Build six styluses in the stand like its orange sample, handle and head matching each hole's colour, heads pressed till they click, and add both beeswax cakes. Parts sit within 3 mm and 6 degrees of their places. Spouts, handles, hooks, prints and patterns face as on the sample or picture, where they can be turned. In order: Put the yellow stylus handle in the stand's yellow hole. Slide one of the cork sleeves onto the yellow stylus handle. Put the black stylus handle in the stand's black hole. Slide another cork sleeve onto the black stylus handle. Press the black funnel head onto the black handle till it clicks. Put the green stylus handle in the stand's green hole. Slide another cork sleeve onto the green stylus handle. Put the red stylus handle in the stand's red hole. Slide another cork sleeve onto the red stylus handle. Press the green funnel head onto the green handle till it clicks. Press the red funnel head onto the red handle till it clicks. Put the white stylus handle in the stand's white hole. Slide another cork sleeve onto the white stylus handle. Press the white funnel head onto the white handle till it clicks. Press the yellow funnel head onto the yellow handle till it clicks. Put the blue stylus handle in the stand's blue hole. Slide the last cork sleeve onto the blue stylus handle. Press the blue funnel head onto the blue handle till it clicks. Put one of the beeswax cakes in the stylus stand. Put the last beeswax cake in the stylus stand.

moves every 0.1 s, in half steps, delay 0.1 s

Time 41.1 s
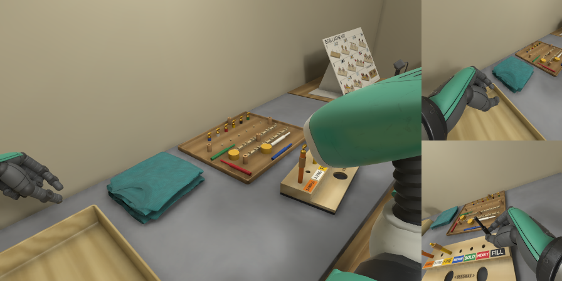C529 R598594452426548453446500584000t515537625i516558627m507544567r490541560l479540554e677591379 L420574348553582523539500408011t515472625i515435625m506456574r490460566l478461560e456576264

hold
R498498500
hold
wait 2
R502504500
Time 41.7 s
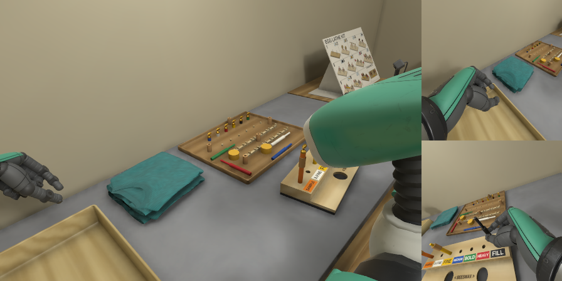C529 R598594452426548453446500584000t515537625i516558627m507544567r490541560l479540554e677591379 L420575348553582523539500408011t515472625i515435625m506456574r490460566l478461560e456576264

R502508500
R502508500
R502508498
R500508498
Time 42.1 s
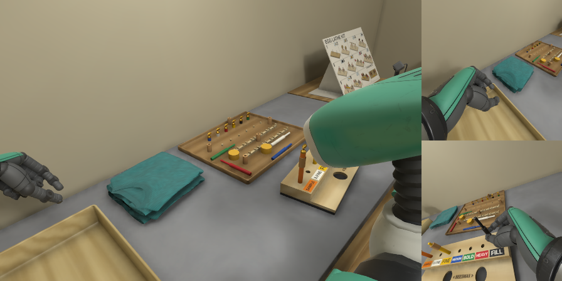C529 R598596452426548453446500584000t515537625i516558627m507544567r490541560l479540554e677591378 L420575348553582523539500408011t515472625i515435625m506456574r490460566l478461560e456576264

R500508500
R500508500
R500506500
hold
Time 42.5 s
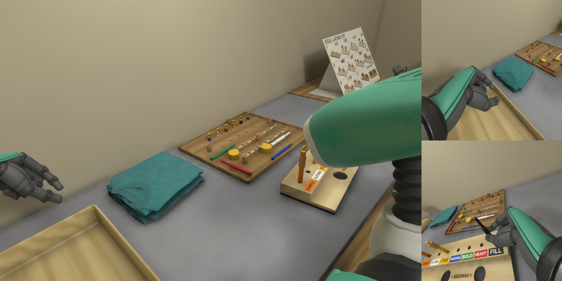C529 R598598452426548453446500584000t515537625i516558627m507544567r490541560l479540554e677591378 L420575348553582523539500408011t515472625i515435625m506456574r490460566l478461560e456576264

hold
hold
R500504500
R502510498
R502516498
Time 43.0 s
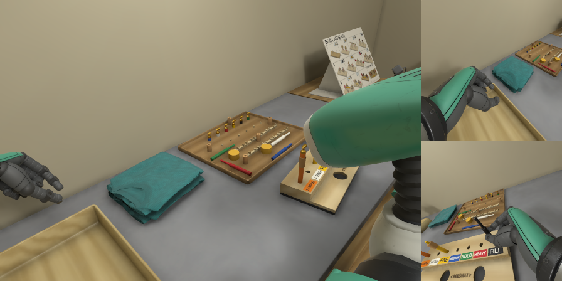C529 R598599452426548453446500584000t515537625i516558627m507544567r490541560l479540554e677591378 L420575348553582523539500408011t515472625i515435625m506456574r490460566l478461560e456576264

R500520500
R500520500
R500518500
R500514500
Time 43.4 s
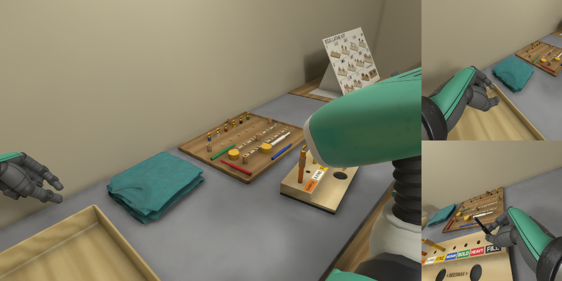C529 R598603452426548453446500584000t515537625i516558627m507544567r490541560l479540554e678591378 L420575348553582523539500408011t515472625i515435625m506456574r490460566l478461560e456576264

R500510498
hold
R500500500
hold
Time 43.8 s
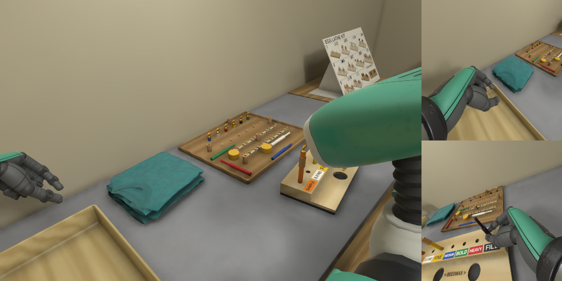C529 R598605452426548453446500584000t515537625i516558627m507544567r490541560l479540554e678592377 L420574348553582523539500408011t515472625i515435625m506456574r490460566l478461560e456576264

hold
Rt501506498i500494498m500500501
R502500500t500502499i500498499m500500501
R502498500t500499500i500501500m500500499
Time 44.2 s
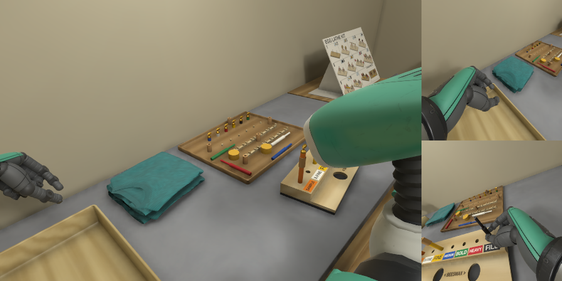C529 R598605452426548453446500584000t515537625i516558627m507544568r490541560l479540554e678592377 L420575348553582523539500408011t515472625i515435625m506456574r490460566l478461560e456576264

R502498500t500499500i500501500m500500499
R502498500t500498500i500502500
R502498500t500498500i500502500
R502498500t500495500i500505500m500500501r500500501l500500501e500506500
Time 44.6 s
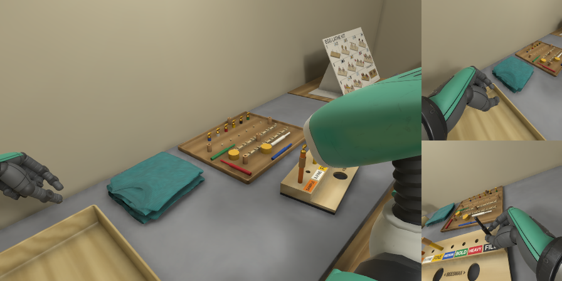C529 R599604452426548453446500584003t515535625i516560627m507544567r490541560l479540554e678592377 L420575348553582523539500408011t515472625i515435625m506456574r490460566l478461560e456576264

R504498503t500491500i499508499m500500502r500499503l500499502e500506500
R511494506m499501503r500499504l500499504e497504506
R514492512500500498500t500495499m499500502r500499504l500499504e497498508
R502490527505498493500m500500502l500500502e490494527
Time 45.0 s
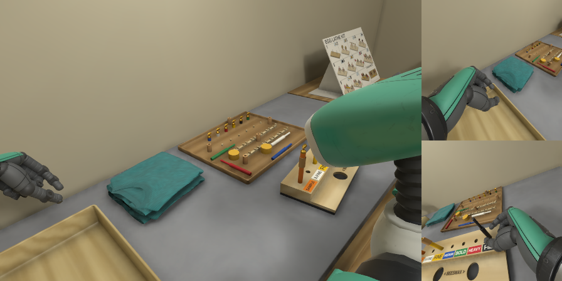C529 R600604453426548453446500584015t515527625i515567626m506545569r491540563l479539557e677592378 L421575348553582522539500408011t515472625i515435625m506456574r490460566l478461560e456576264

R484486536510494485500m500500502r500500502l500500502
R465494543513492480500i500499500m500500502
R446496544518490475500m500500502
R438496545521488473500
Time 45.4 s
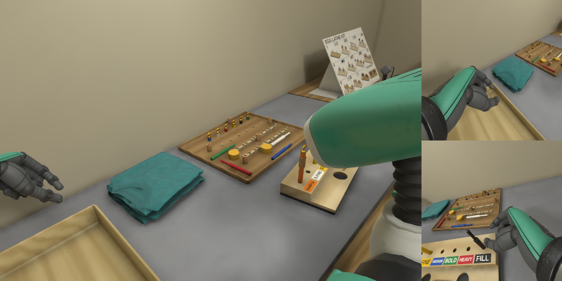C529 R594602463437563454441500581015t515526624i515568626m506545572r491540566l478539560e672589390 L420574348553582523539500408011t515472625i515435625m506456574r490460566l478461560e456576264

R438496545521490473500m500500502
R438498545520490475500
R438498543522490475500m500499501
R438498543525490474500m500499501
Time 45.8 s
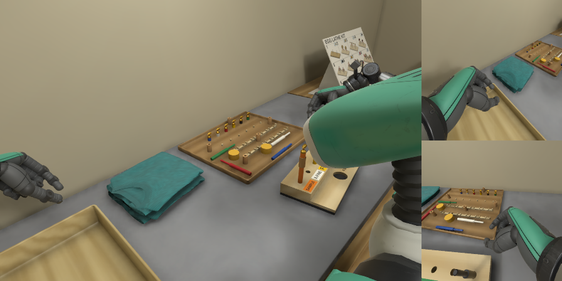C529 R581603473455580460435500576015t515526624i515567626m506544574r491540566l478539560e661586404 L420574348553582523539500408011t515472625i515435625m506456574r490460566l478461560e456576264

R438498543525490474500
R438498543524490476500
R438498543524490478500
R438498543526490478500e435478538
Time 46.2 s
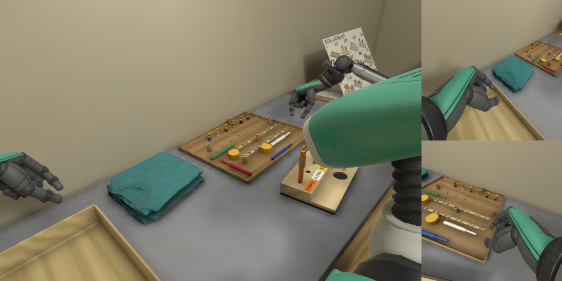C529 R569603483474592473429501570015t515526624i515567626m506543574r491540566l478539560e646583415 L420575348553582522539500408011t515472625i515435625m506456574r490460566l478461560e456576264

R438500543526490478500
R438498543526490478500
R441502541526490478500
R448500536525490482500
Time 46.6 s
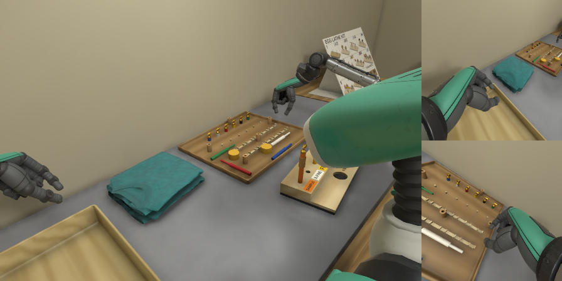C529 R556603493491599489424501564015t515526624i515567626m506543574r491540566l478539560e631579422 L420575348553582523539500408011t515472625i515435625m506456574r490460566l478461560e456576264

R456502531521492485500
R472510520514496490500
R489520508509498495500
R498516502
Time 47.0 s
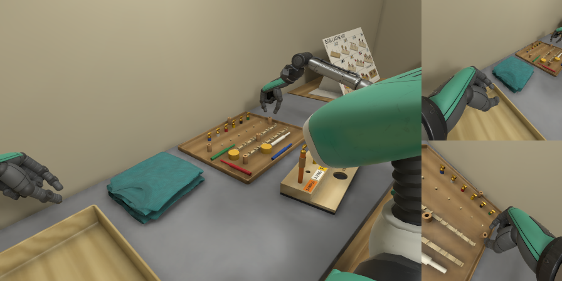C529 R550605498500600499421501561015t515526624i515567626m506543574r491540566l478539560e623578424 L420575348553582523539500408011t515472625i515435625m506456574r490460566l478461560e456576264

hold
hold
hold
R502512500
R502524500500498500500
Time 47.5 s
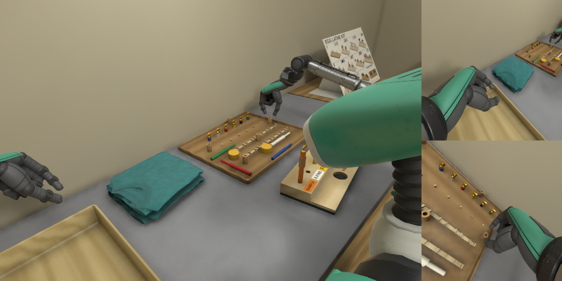C529 R550606498500600500421500561015t515526624i515567626m506543574r491540566l478539560e624579424 L420575348553582523539500408011t515472625i515435625m506456574r490460566l478461560e456576264

R502530500
R502524500
R502520500
R500514500
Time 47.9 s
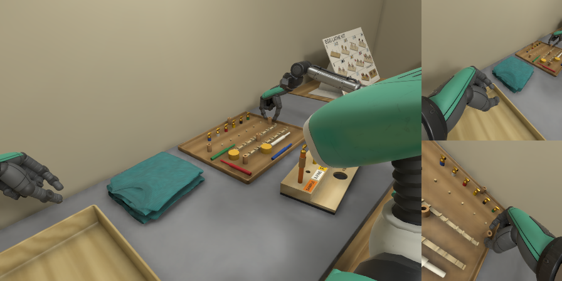C529 R550613498500600500420500561015t515526624i515567626m506543574r491540566l478539560e625581424 L420575348553582522539500408011t515472625i515435625m506456574r490460566l478461560e456576264

R500508500
hold
hold
hold
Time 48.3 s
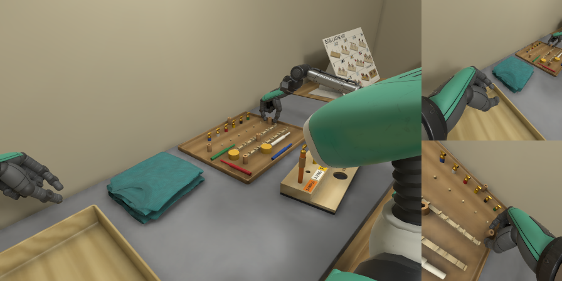C529 R550614498500600500420500560015t515526624i515567626m506543574r491540566l478539560e625581424 L420575348553582523539500408011t515472625i515435625m506456574r490460566l478461560e456576264

Rt500504500i501493499
hold
Rt500504500i500494500
Rt500504500i500496500
Ri500496500
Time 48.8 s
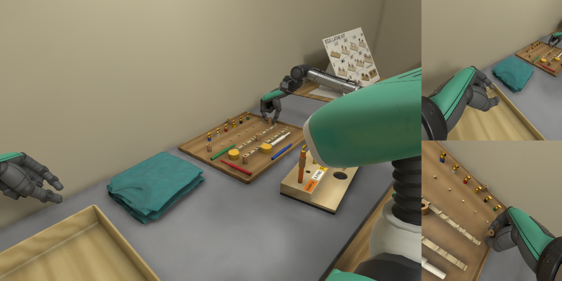C529 R550614498500600500420500560007t515530624i516560626m506543574r491540566l478539560e625581424 L420575348553582523539500408011t515472625i515435625m506456574r490460566l478461560e456576264

Rt500504500i501495500
Rt500502499i501497499
Rt500507498i501492497m500500498r500500498l501500498
Rt501512496i502488495m500500497r500500497
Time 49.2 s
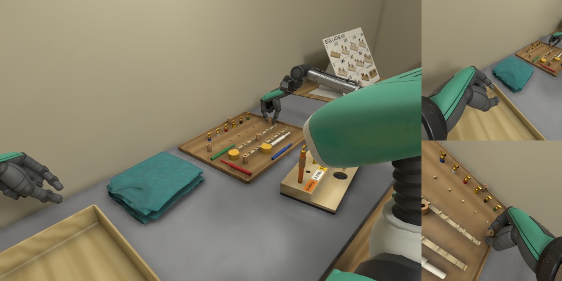C529 R550614498500600500420500560005t515531624i516558625m506543574r491540565l479539559e625581424 L420575348553582523539500408011t515472625i515435625m506456574r490460566l478461560e456576264

Rt501513496l501500497
R500492498t501513496i502489496m500500497r500500497l501500497
R500480498m500500497r499500497
R505470493i502488496m500500497l500500498
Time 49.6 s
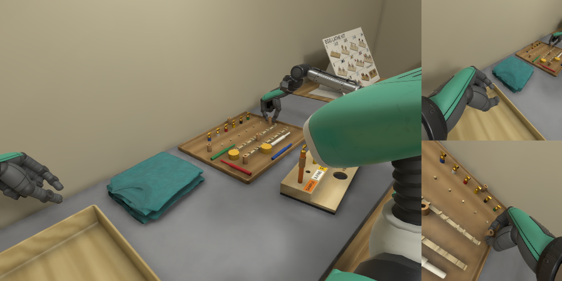C529 R550612498500600500420500560003t515532624i516557625m507544570r490540562l479539556e625581424 L420575348553582522539500408011t515472625i515435625m506456574r490460566l478461560e456576264

R517464484500498500500m500500497r500500497l500500498
R533458469500496500500e540486488
R551456449500494500500m500500497r500501497l500501498
R563456435500494500500
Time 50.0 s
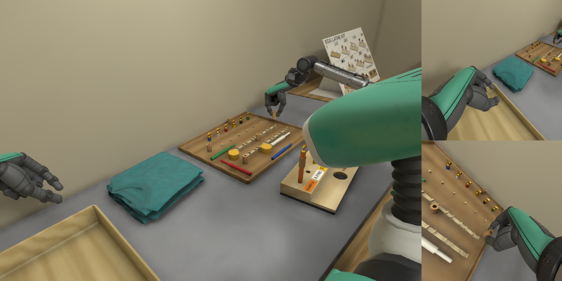C529 R557604492500600500419500558003t515532624i517557625m507544567r490540559l479539554e633579421 L420575348553582522539500408011t515472625i515435625m506456574r490460566l478461560e456576264

R568454430500492500500t502512497m500500497l500501498
R570452430498492500500
R570452430498492500500m500501498r500501499l500501499
R570452428498492500500
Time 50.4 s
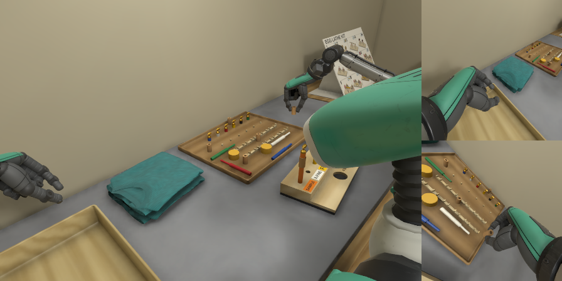C529 R571594477499600501416499554003t516532624i517557625m507544564r490541557l478541552e649581413 L420575348553582523539500408011t515472625i515435625m506456574r490460566l478461560e456576264

R571452426498492500500
R570452428500492500500m500500499r500501499l500501499
R570452430500492498500
R565456434498492498500
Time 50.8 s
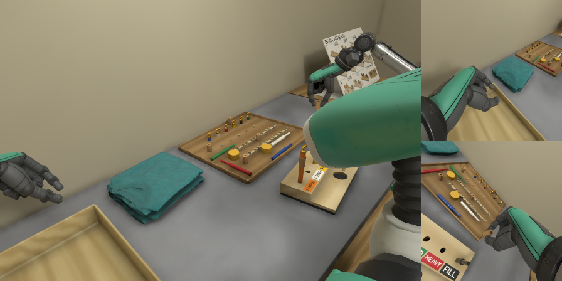C529 R586585461500600502413499549004t516532624i517557625m507545563r490542556l478542551e660583405 L420574348553582523539500408011t515472625i515435625m506456574r490460566l478461560e456576264

R558460440498494500500
R543478456498494500500
R524500476
R510510489
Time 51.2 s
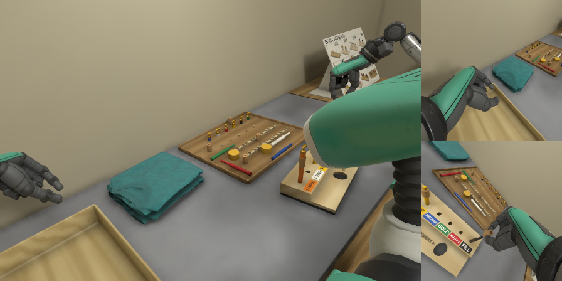C529 R595580452500600501411499546004t516532624i517557625m507545563r490542556l478542551e665585399 L420574348553582523539500408011t515472625i515435625m506456574r490460566l478461560e456576264

R503508496
hold
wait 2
R502502502500500502500
R503504505501500504500e504508499
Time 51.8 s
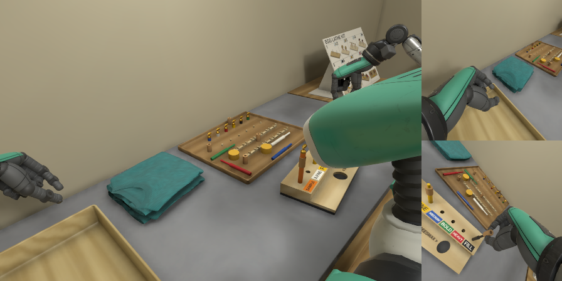C529 R596581451500600501411499546004t516532624i517557625m507545563r490542556l478542551e666586398 L420574348553582523539500408011t515472625i515435625m506456574r490460566l478461560e456576264

R501506504e503510496
R500508502e502504498
R500510500e503504496
R502506498
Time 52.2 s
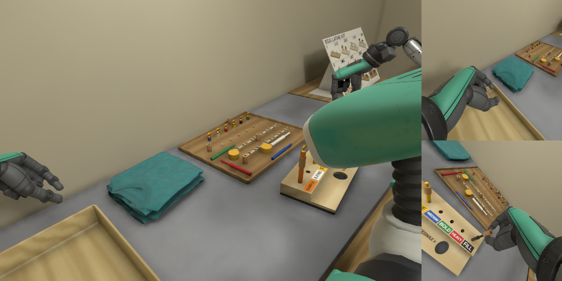C529 R596583452498600501411498546004t516532624i517557625m507545563r490542556l478542551e666587398 L420574348553582523539500408011t515472625i515435625m506456574r490460566l478461560e456576264

R502506498
R500504500
hold
R500502500
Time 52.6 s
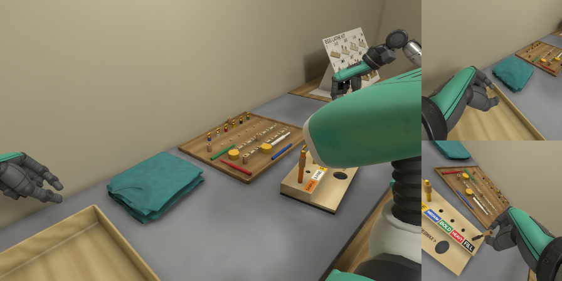C529 R596584452498600501411498546004t516532624i517557625m507545563r490542556l478542551e667588397 L420574348553582523539500408011t515472625i515435625m506456574r490460566l478461560e456576264

hold
hold
R500502500t503516495i502486495
R500506500502500500500t504525490i504477489m500500501l501500501
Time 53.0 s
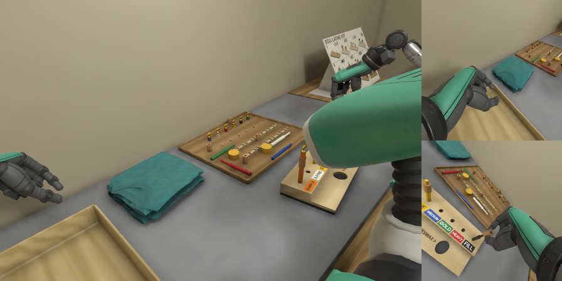C529 R596584452498600501411498546004t516532624i517557625m507545563r490542556l478542551e667588397 L420575348553582523539500408011t515472625i515435625m506456574r490460566l478461560e456576264

R500510500504500501500t504529487i505473486
R500512498504500499500t503529487i505471486
R500518498m500500499r499501500
R500522500502500498500l500500499
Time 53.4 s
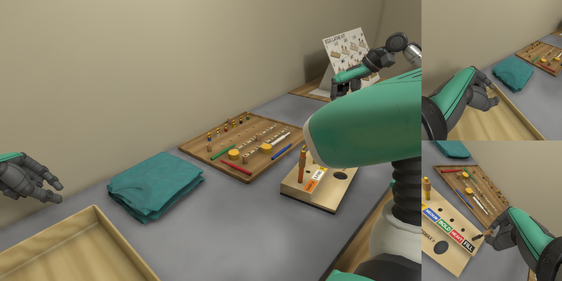C529 R596586452498600504411497546002t517534624i516557625m507545563r490542556l479542551e668588396 L420574348553582523539500408011t515472625i515435625m506456574r490460566l478461560e456576264

R502526500t502527488i506470485
R502526500
R500526500
R500524500
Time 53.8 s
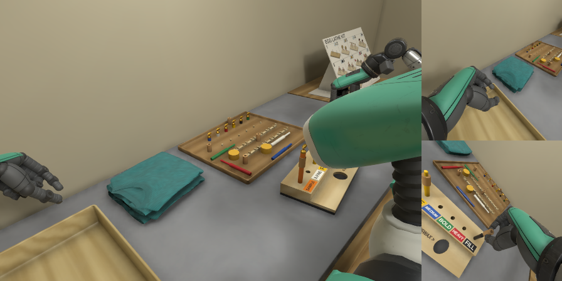C529 R596590452499600505411497546002t517535623i516558626m507545562r490543556l478542551e670590393 L420575348553582523539500408011t515472625i515435625m506456574r490460566l478461560e456576264

R502522500
R502518500
R502516500
R500512500
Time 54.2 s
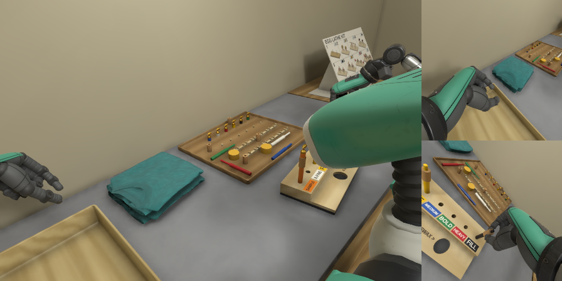C529 R596594452499600505411497546002t517534623i516558626m507545562r490543556l478542551e670590392 L420575348553582523539500408011t515472625i515435625m506456574r490460566l478461560e456576264

R500510500
hold
hold
Rt501514495i503484494
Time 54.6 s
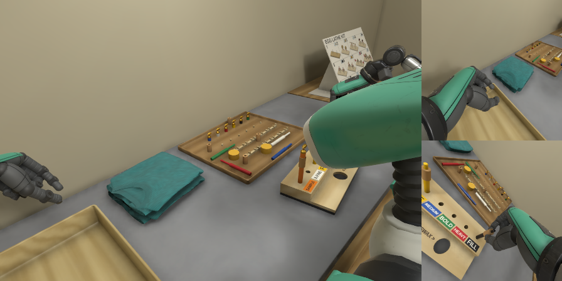C529 R596594452499600505411496546002t517535623i516558626m507545562r490543556l478542551e671590392 L420575348553582523539500408011t515472625i515435625m506456574r490460566l478461560e456576264

R500506500t501500500i500499500
Rt500499500i500501500
Rt500499500i500502500
R502500502t500499500i500502500
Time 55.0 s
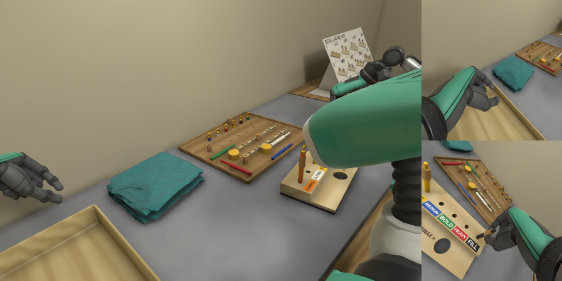C529 R596595452499600505411497546005t517532624i516560626m507545562r490543556l478542551e671590392 L420575348553582522539500408011t515472625i515435625m506456574r490460566l478461560e456576264

R502496500t500498500i500502500
R500496500t499493500i499507499m500499504r500498503l500498503
R500494500t498494500r500499503
R500488498t498497501i499505500m500499508r500498507l501498506
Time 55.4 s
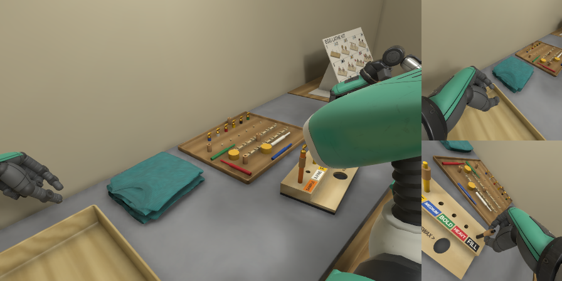C529 R596594452499600505411497546011t517528624i515564625m507544564r490542558l478541552e671590392 L420574348553582523539500408011t515472625i515435625m506456574r490460566l478461560e456576264

R500476498i500501500m500500505l501500504
R500456498500502500500r500500504l501500503
R496440501500504500500m499500502r500500502l500500502
R473446518500508500500m499500502r500500502
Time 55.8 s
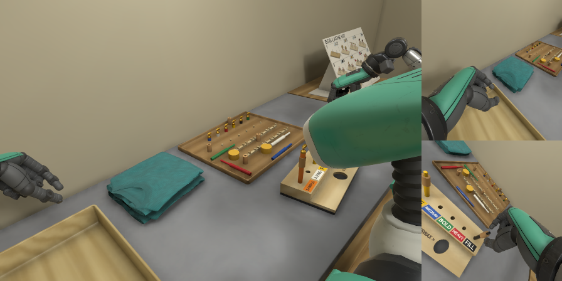C529 R596585452499600505412497547014t515527625i515567625m507543570r490541564l479540557e668588396 L420574348553582523539500408011t515472625i515435625m506456574r490460566l478461560e456576264

R448462536498510500500l500500502
R429490549498508498500m500500502
R422512556500508498500m500500502r500499501l501500501
R420524558500510500500m500500502
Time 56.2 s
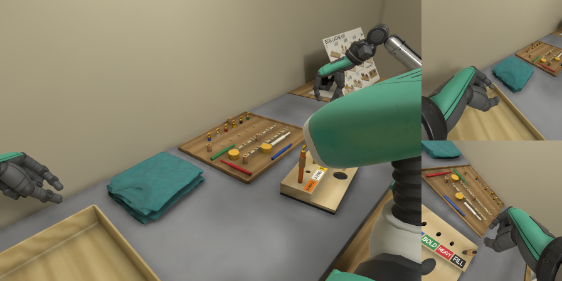C529 R582582462500600503415498553013t515527625i515567625m506543573r490541565l478540559e657582407 L420575348553582522539500408011t515472625i515435625m506456574r490460566l478461560e456576264

R420526556500510500500l501499501e445480538
R420528556500510500500e445480538
R420528558500510502500e441480537
R420530558500510500500e433486536
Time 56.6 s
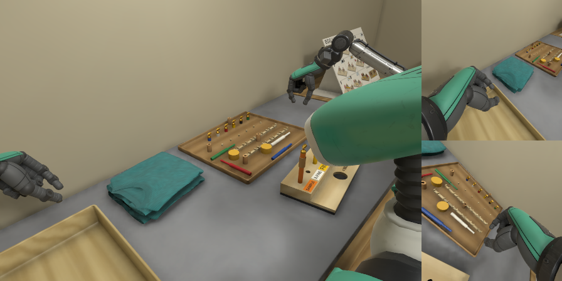C529 R567587472500600502419499558013t515527625i515567625m506543574r490540566l479539560e648579414 L420574348553582523539500408011t515472625i515435625m506456574r490460566l478461560e456575264

R420528558500510500500e428488533
R420528558502510500500e425488528
R420526558502510502500
R420526556500510502500
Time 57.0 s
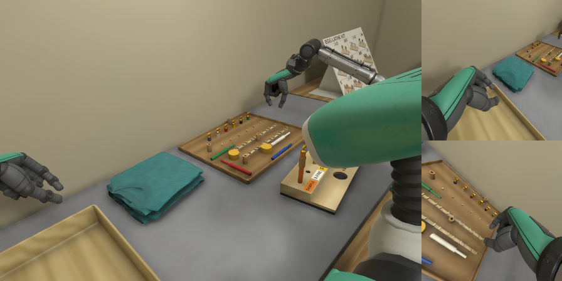C529 R549593485501600501423500564013t515527625i515567625m506543574r490540566l479539560e632576421 L420574348553582523539500408011t515472625i515435625m506456574r490460566l478461560e456576264

R420530558500510500500
R419528560502510500500
R424526557502508500500
R436522548502508500500
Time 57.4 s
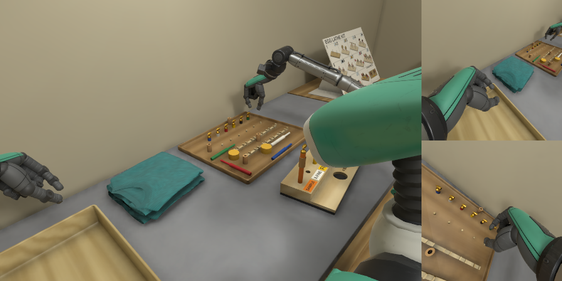C529 R530599499501600499428501569013t515527625i515567625m506543574r490540566l479539560e603574424 L420575348553582522539500408011t515472625i515435625m506456574r490460566l478461560e456576264

R447518540502506500500
R467518527502504500500
R484524514502504500500
R497518508
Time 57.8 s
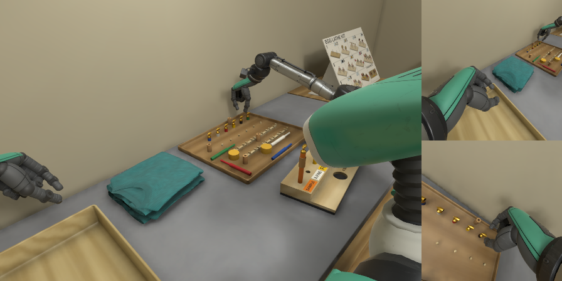C529 R522604504501600499431501572013t515527625i515567625m506543574r490540566l479539560e585574420 L420575348553582523539500408011t515472625i515435625m506456574r490460566l478461560e456576264

hold
hold
hold
R502510498502496500500t500502500
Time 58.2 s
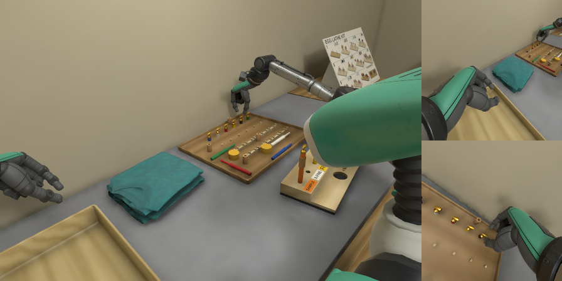C529 R522605505500600500431501572013t515527625i515567625m506543574r490540566l479539560e585574421 L420575348553582523539500408011t515472625i515435625m506456574r490460566l478461560e456576264

R502522498502492502500t500504499i500498500
R502528500500492502500t501513496i501489497m500501499r500501498l500501498
R500526498t500501500i500499500m500501501r500501500l500500499
R500520498t501510498i501491498m500500499r500500499l500500499
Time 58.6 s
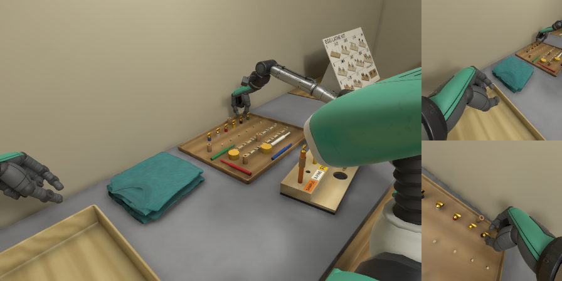C529 R522610504500600500427500569002t516535623i516560624m506544573r490541565l479539559e589578422 L420575348553582522539500408011t515472625i515435625m506456574r490460566l478461560e456576264

R502516500t499495502i499504502m500500501r500500501l500500501
Rt500504499i500495499m500500499r500500499l501500500
Rt499493501i499504501m500500501r500500501l500500501
hold
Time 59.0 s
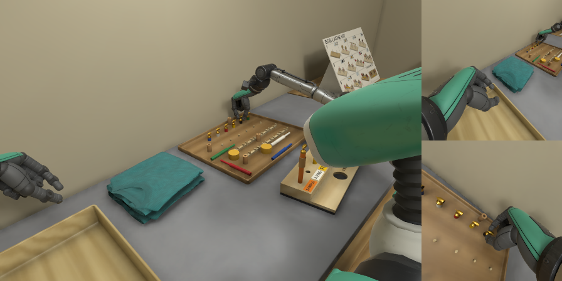C529 R522613505500600500428500569002t515535623i516560624m506543573r490540565l479539559e590579423 L420575348553582523539500408011t515472625i515435625m506456574r490460566l478461560e456576264

hold
Rt500502501i500499501
Rt500505500i500497500
R500500498t500505500i500495500
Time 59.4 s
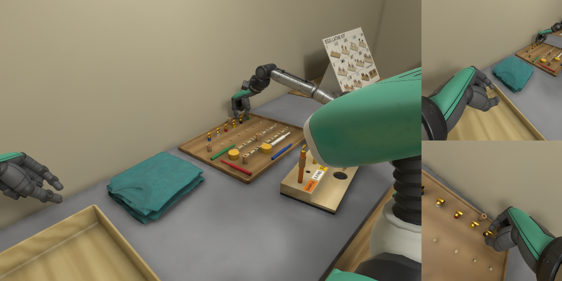C529 R522613505500600500428500569007t515531624i515562626m506543574r490540566l478539560e590579423 L420575348553582523539500408011t515472625i515435625m506456574r490460566l478461560e456576264

Rt500505500i501494500
Rt500504500
Rt500504500i501495500
Rt500502499i500497499
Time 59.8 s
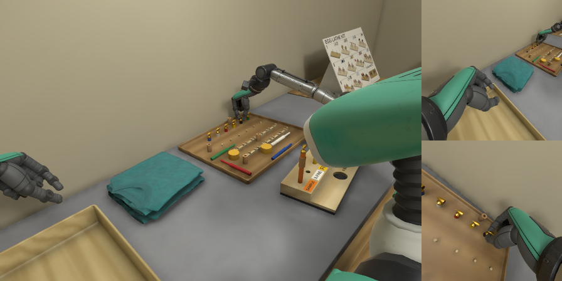C529 R522613504500600500428500569000t515536625i516557626m506543574r490540566l478539560e590579423 L420574348553582523539500408011t515472625i515435625m506456574r490460566l478461560e456576264

Rt501506498i501493497m500500498r500500498l501500498
R500498500i501493497m500500497r500500497
R502488498t501508498i501493498m500500497l501500497
R505474495m500500497r500500497
